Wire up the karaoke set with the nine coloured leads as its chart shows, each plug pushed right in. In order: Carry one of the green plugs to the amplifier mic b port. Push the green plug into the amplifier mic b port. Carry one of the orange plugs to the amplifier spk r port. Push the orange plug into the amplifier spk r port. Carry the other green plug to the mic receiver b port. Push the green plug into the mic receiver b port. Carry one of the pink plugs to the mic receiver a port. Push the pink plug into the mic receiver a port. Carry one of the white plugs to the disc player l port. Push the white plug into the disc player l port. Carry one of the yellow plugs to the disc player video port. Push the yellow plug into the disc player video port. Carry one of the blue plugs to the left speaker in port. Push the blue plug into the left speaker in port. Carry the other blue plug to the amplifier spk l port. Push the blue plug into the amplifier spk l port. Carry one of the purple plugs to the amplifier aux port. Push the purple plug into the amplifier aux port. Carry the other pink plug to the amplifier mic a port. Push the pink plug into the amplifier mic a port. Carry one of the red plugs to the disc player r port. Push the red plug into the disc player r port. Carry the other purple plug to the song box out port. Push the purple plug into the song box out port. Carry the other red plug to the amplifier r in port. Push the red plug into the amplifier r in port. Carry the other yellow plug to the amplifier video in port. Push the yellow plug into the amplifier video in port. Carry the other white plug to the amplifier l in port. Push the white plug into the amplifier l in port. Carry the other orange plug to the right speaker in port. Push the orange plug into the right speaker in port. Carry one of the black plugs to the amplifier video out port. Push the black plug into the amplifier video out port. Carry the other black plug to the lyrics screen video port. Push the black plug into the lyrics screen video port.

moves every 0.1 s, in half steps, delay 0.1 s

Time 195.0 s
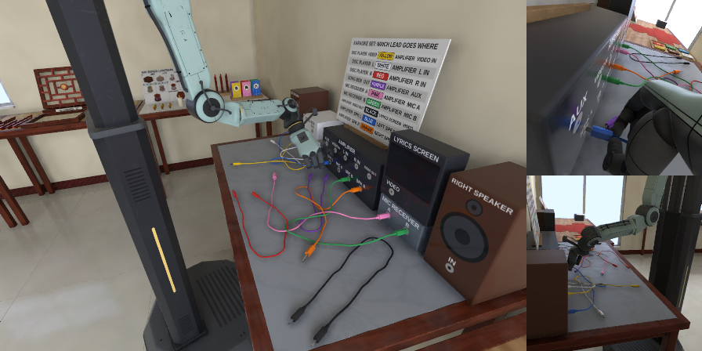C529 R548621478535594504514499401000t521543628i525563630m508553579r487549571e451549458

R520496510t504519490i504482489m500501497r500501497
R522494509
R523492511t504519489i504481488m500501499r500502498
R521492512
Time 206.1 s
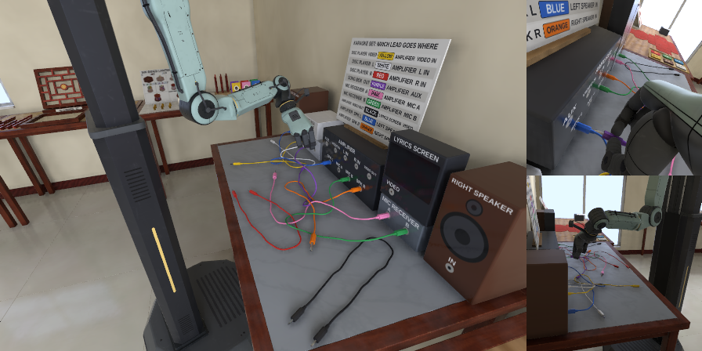C529 R539603485528596506520500402000t523543628i525566631m508555574r486552566e446550456

hold
R502500499
R509502501500502500500
R517502505501502502500
R521502505499502503500
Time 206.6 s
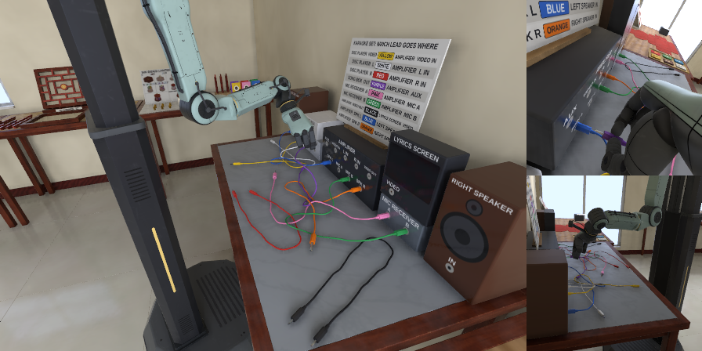C529 R539603485528596506520500402000t523542628i525566631m508555575r486552567e447550457

R521504505499502503500
R521502505499502504500
R518502504
R519500506
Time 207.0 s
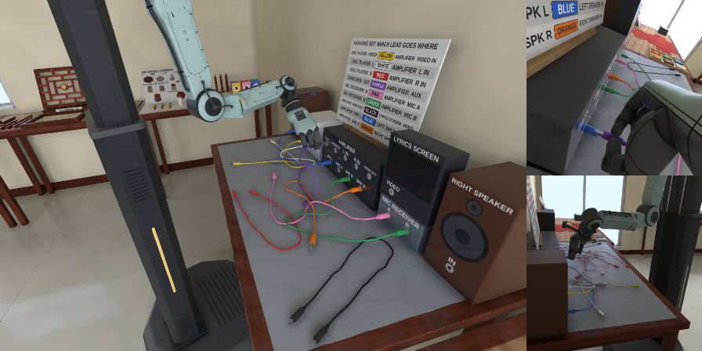C529 R544604486526597505518500402000t523542628i525566631m508555575r486552567e452549460

R519500506
R514500504
R510500503
R509498501
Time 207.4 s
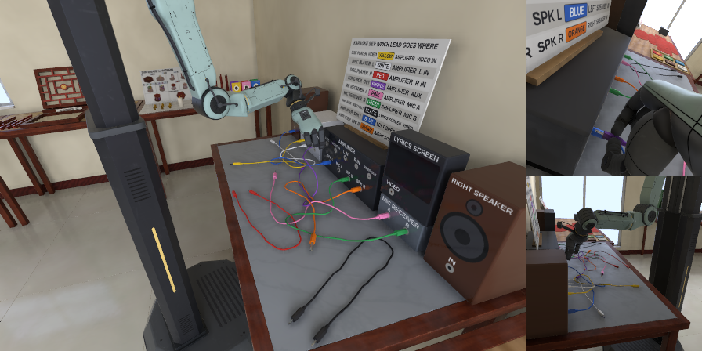C529 R548604487525597505518500402000t523542628i525566631m508555575r486552567e455548462

R507498502
R507500502501502497500
R507498502501502496500
R510496503500500494500t502511495
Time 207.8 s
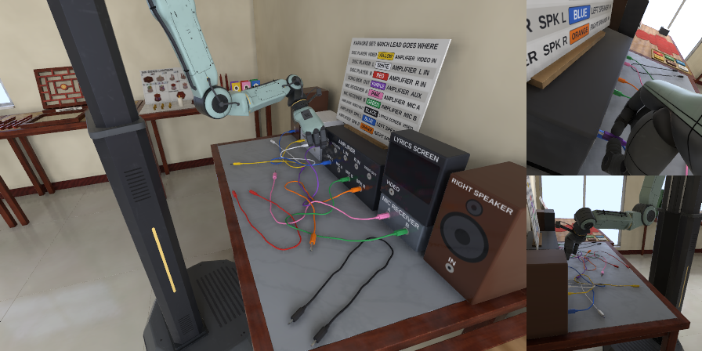C529 R549604488526596505518500402000t522542628i525566631m508555575r486552567e456548463

R510498503502500493500t502513494i502489494
Rt503515492i503487492
R504498501t503517491i503485491
Rt504519490i504483490
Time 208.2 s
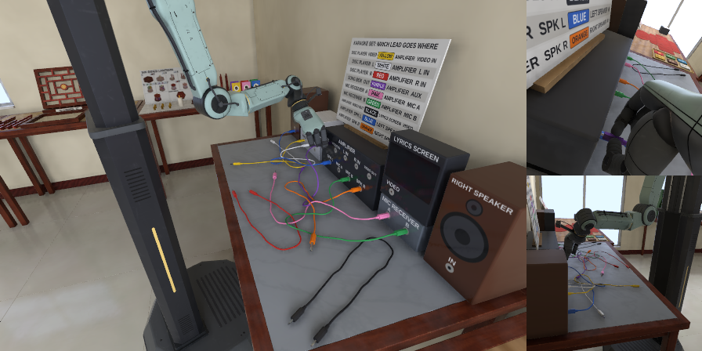C529 R550604488529595506517500402000t522542628i525566631m508555575r486552567e456548463

Rt504521488i504482488
R500500500
hold
hold
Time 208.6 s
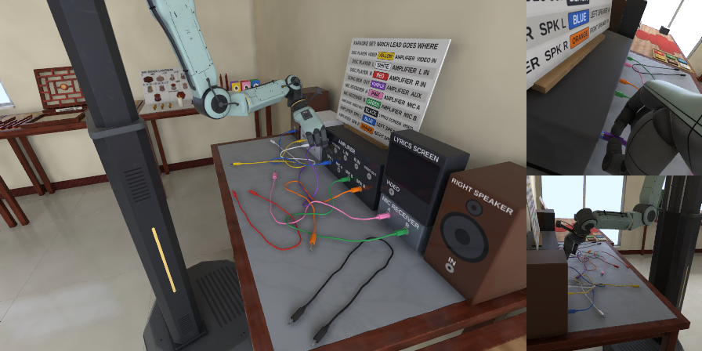C529 R550604488530595506517501402000t522543628i525566631m508555575r486552567e455548463

hold
R500500500
hold
hold
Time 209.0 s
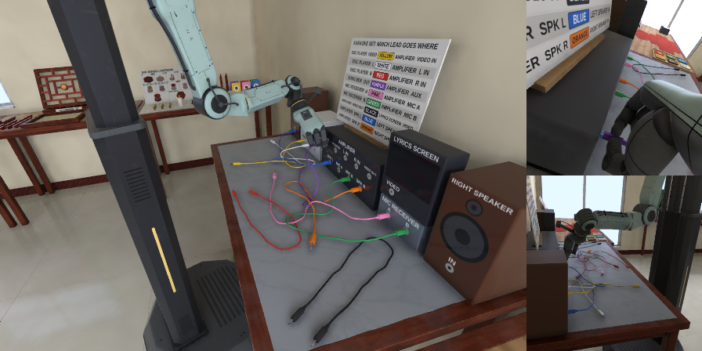C529 R550604489530595506517500402000t522543628i525566631m508555575r486552567e455548463

hold
Rt503519489i504483489
Rt502510495i502491495
Rt500499500i500499500
Ri500501500
Rt500499500
Ri500501500
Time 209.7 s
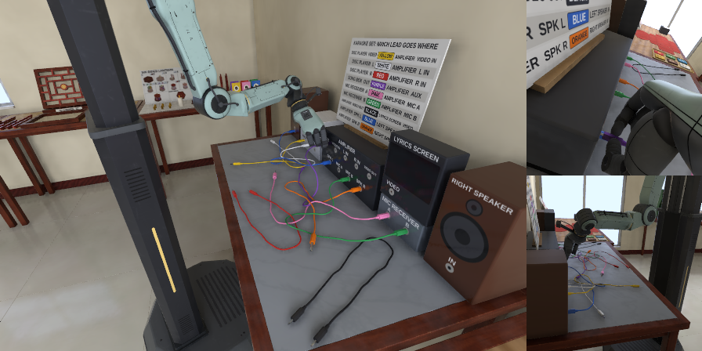C529 R550604488530595506517501401001t522541629i525567632m508555575r486552567e455548463

Rt500499500i500501500
Rt500495500i499506499m500499501r500499501
Rt500492501i499509499m500499506r500498506
Rt500495500m500499507
Rt500499500i500503500m500500507r500499506
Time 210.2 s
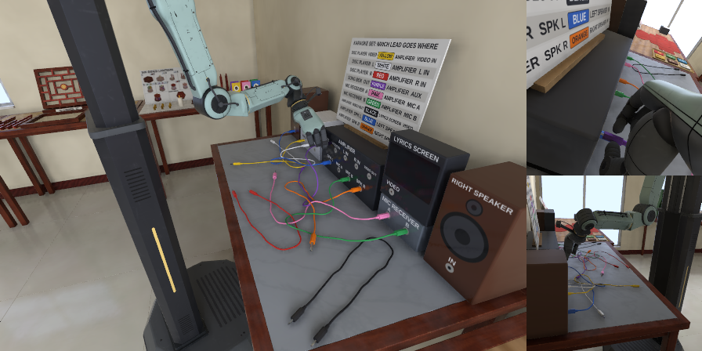C529 R550604488530595506517501402010t522535629i524575631m508553579r486550571e455548463

Rt500503499m500500507r501499506
Rt500503500i500499500m500499506r501499506
R495500498499500498500m500499505r500499504
R488502496501502496500r500499502
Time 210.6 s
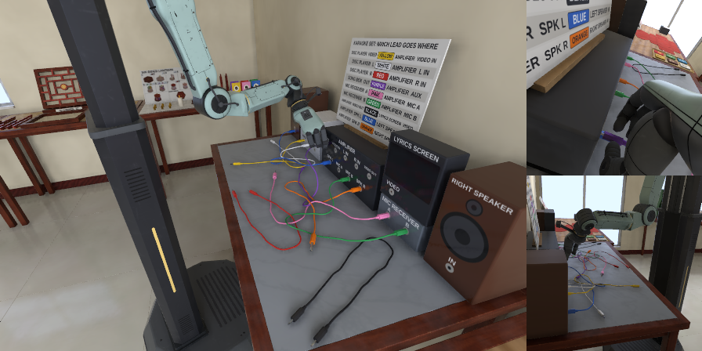C529 R550604488530595506517500401008t522537629i524576631m508553587r487549578e456548463

R483504493502504493500
R481504494501504491500
R483504495
R493502498499502498500
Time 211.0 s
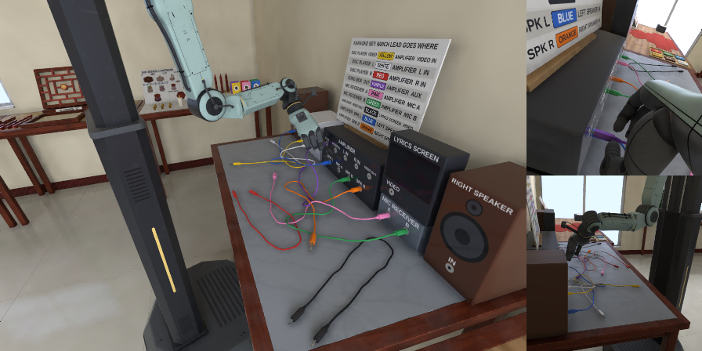C529 R547605487535594505515500401007t522538629i524576631m508552589r487548579e452549460

hold
hold
R500500500t500499500
Rt500502500i500496500
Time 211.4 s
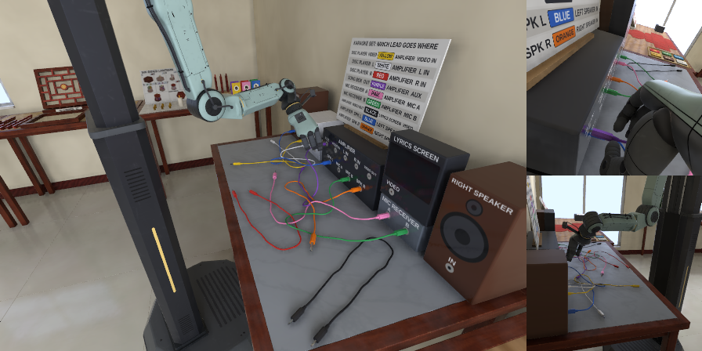C529 R547605487535593505514500401007t522538629i524576631m508552589r487548579e451549460

Rt500503500i500495500
Rt500504500i501495500
Rt500503500i501495500
Rt500503500i501495500
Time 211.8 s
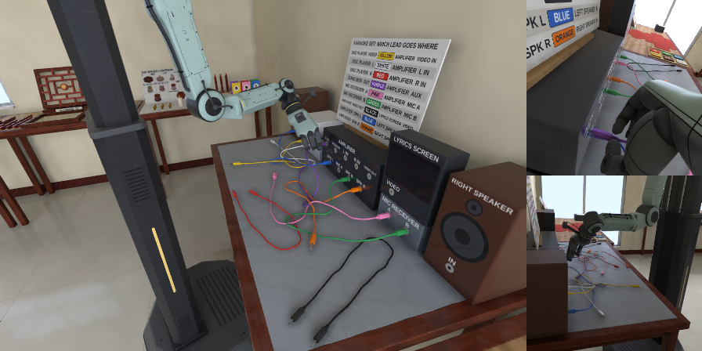C529 R546605487535593505514500401002t522540629i524571631m508552589r487548579e451549460

Rt500503500i500495500
Rt500498500i500495500
Rt500502498i500497498
Rt501508496i501494496m500500497r500500497
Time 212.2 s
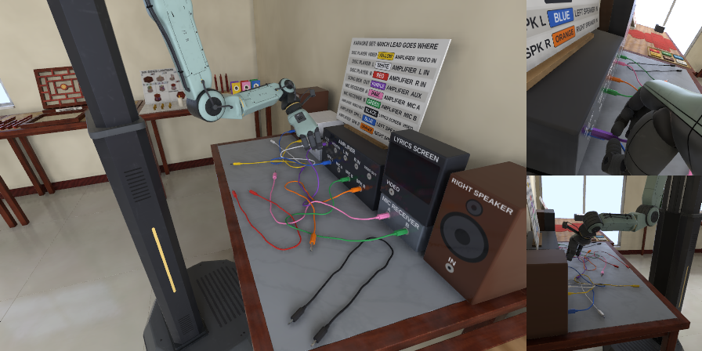C529 R546605487535593505514500401000t522541629i525565631m508552589r487548579e451549460

Rt502513494i502491494m500500496r500500496
R501500502t502512495i502490495
R503500503t501509496i501492496m500500496r500500497
R508498506501500502500m500500496r500500497
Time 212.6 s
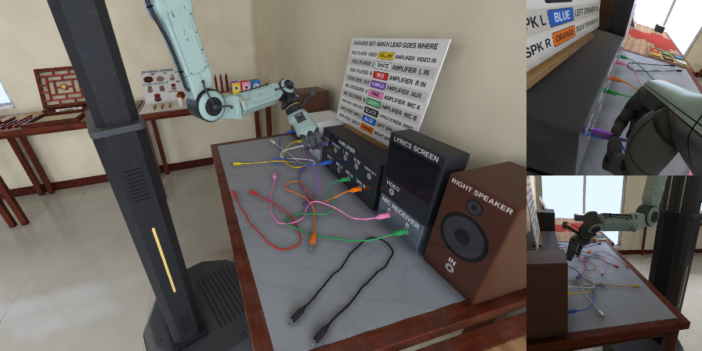C529 R546605487535593505514500401000t522544628i525564630m508552585r487548576e451549460

R513498506t502510495i502491495m500500496r500500497
R515498507t502512494i502489494m500500496r500501497
R518496509t503514493i503487493m500500496r500501497
R520496510t503516492i503486492r500501497
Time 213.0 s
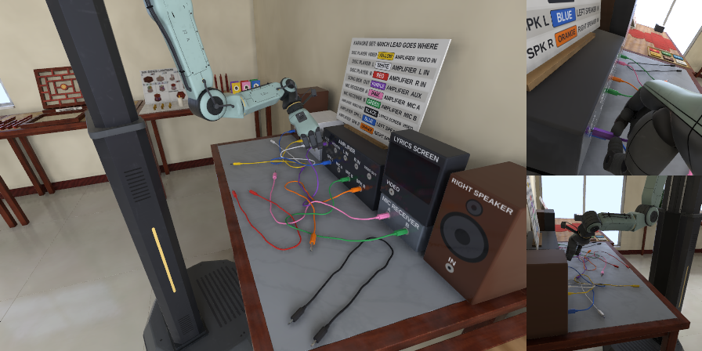C529 R547604488534594505514500401000t521545628i525564630m508553580r487549572e452549461

R520496510t504518490i504484490m500501497r500501497
Rt505519489i504482489
R518496509t505519489m500501498r500501498
R513498506r500502499
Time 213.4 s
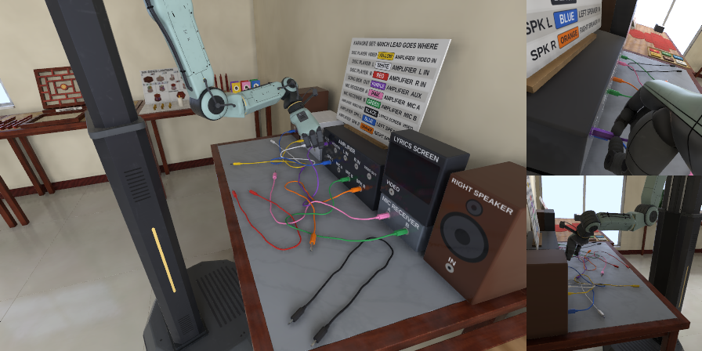C529 R548604488534594505514500401000t520545628i525564630m509554576r487550568e453549462

R503502501
R500504500
hold
hold
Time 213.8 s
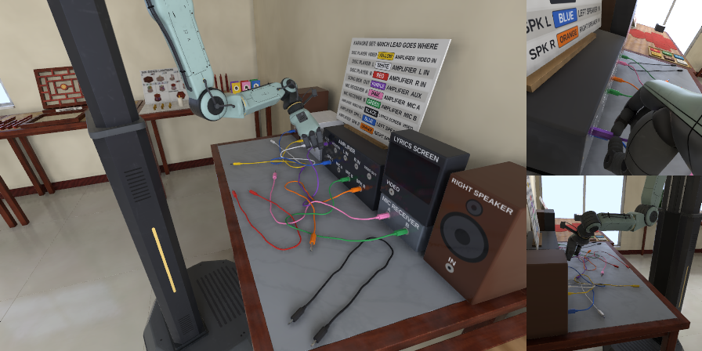C529 R548605488535594505514500401000t521545628i525564630m509554576r487552567e452549461

R500500500500500500500
hold
hold
hold
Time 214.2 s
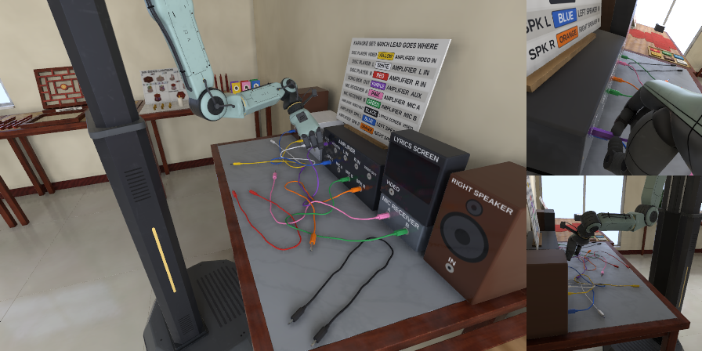C529 R548605488535594505514500401000t521545628i525564630m509554576r487552567e452549461

Ri504482489
Rt503514492i502488492m500500503r500499502
Rt502501499i500501498m500498508r500499506
Rt501491500i498512500m499499509r500496509
Rt500489501i497514501m499500507r500497508
Rt500489501i497513501m500500507r500499506
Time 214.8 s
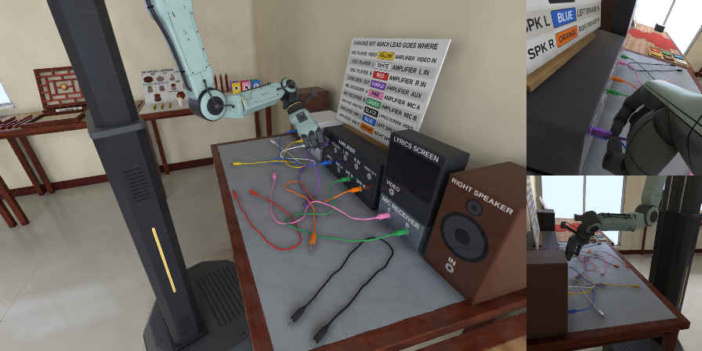C529 R548605488535594505514500401000t522543628i526568629m508552583r487550573e452549461

Rt500496501i499504501m500500505
Rr500500502
R497498499t500501500
R483492493500498500500
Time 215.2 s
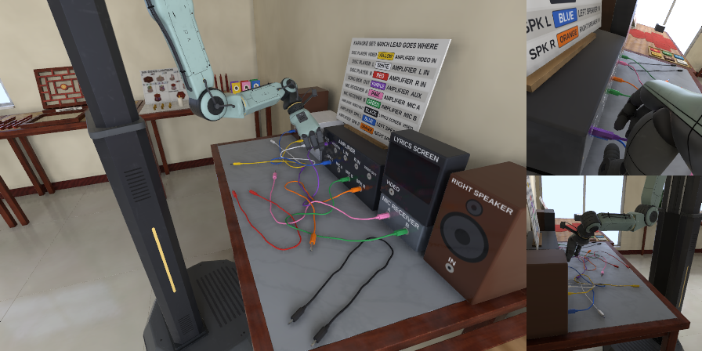C529 R548605488535594505514500401012t522534629i523579631m508552589r487549579e452549461

R464484483501494502500
R452478460505486502500
R448480438508476504500
R465490423507470508500
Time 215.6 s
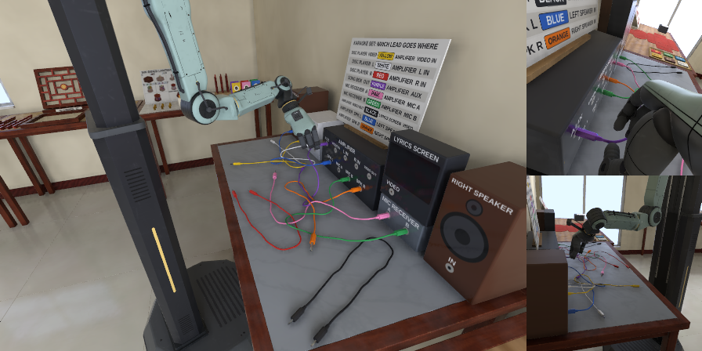C529 R541602483533594508519502402011t522535629i524578631m508552590r487548580e444550455

R486500418508470510500
R497504418506474511500
R499506420503480509500
R499508420501482510500
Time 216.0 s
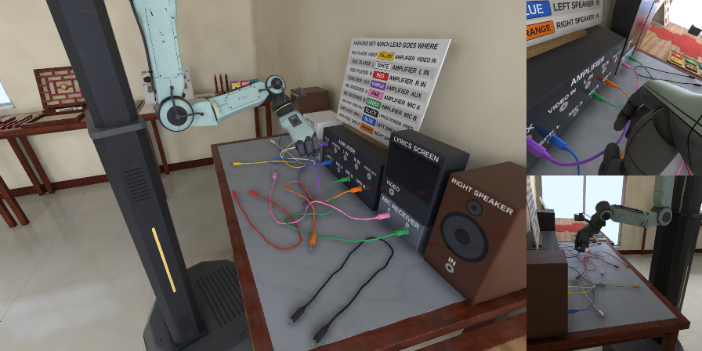C529 R536601468524595520538509408011t522535629i524578631m508552590r487548580e428550445

R497508420501482508500
R494510422503482508500
R491510427503482508500
R486512435504480505500
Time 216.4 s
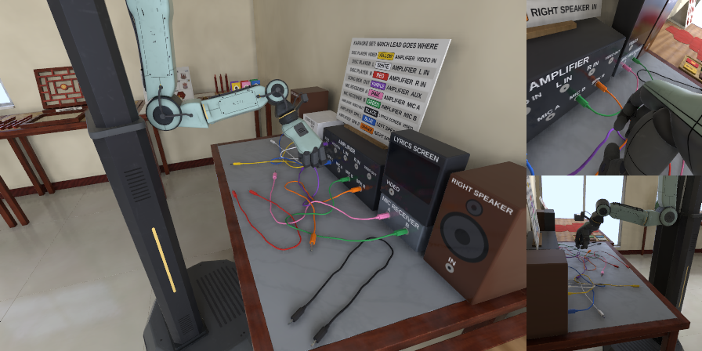C529 R534603449512596526552516416011t522535629i524578631m508552590r487548580e423549448

R478514442507478502500
R468514450508476499500
R459512457508474497500
R451512464505476496500
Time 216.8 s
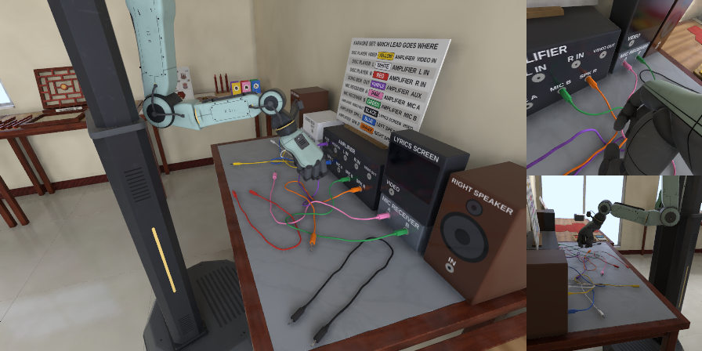C529 R529605436504594533566522428011t522535629i524578631m508552590r487548580e419549453

R443512469499478492500
R436512474497480491500
R431512480496484489500
R431510484491488486500
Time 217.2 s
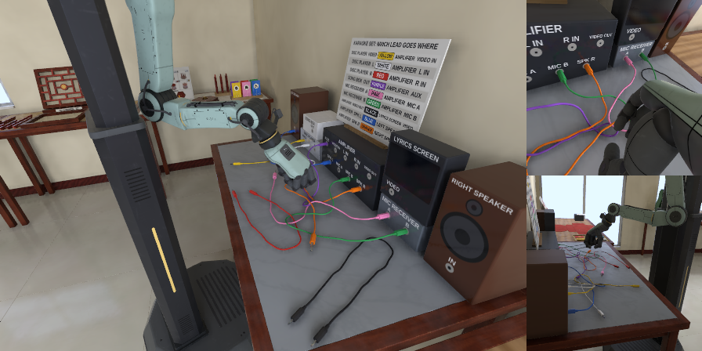C529 R517608429503593536579519442011t522535629i524578631m508552590r487548580e412546463

R433510485488492485500
R442508491489496487500
R453506493490498489500
R465504495491498493500
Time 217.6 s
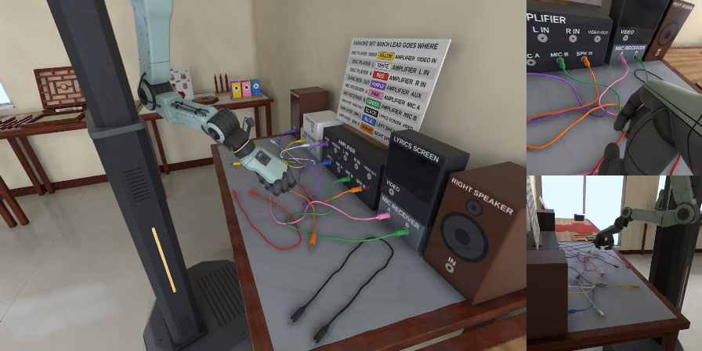C529 R504610426511595530584508446011t522535629i524578631m508552590r487548580e406541479

R478504497494498496500
R489502498497500497500
hold
R500500500
